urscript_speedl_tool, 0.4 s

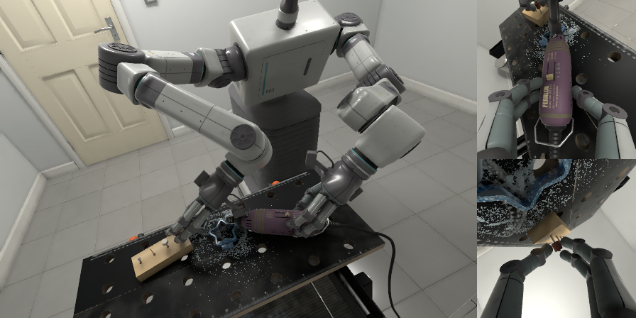R -199 418 297, -77 45 -46, 21 -49 -84, 11, tips 0 -14 146, 12 14 147, -12 12 147. L 54 431 306, -72 68 -16, 18 40 90, 42, tips 0 30 145, 12 -28 146, -12 -30 146. Camera 466, -10 63 77, 99 16 0

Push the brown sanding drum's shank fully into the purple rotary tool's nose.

speedl(in_tool([0.000, 0.000, 0.000, 0.00, 0.00, 0.00]), a=5) # right
rq_move(255) # right
set_thumb([0.000, 0.007, 0.000]) # right
set_index([0.000, -0.007, 0.000]) # right
set_middle([0.000, -0.012, -0.002]) # right
speedl(in_tool([0.000, 0.000, 0.000, 0.00, 0.00, 0.00]), a=5) # left
rq_move(200) # left
set_thumb([0.000, 0.000, 0.000]) # left
set_index([0.000, 0.000, 0.000]) # left
set_middle([0.000, 0.000, 0.000]) # left
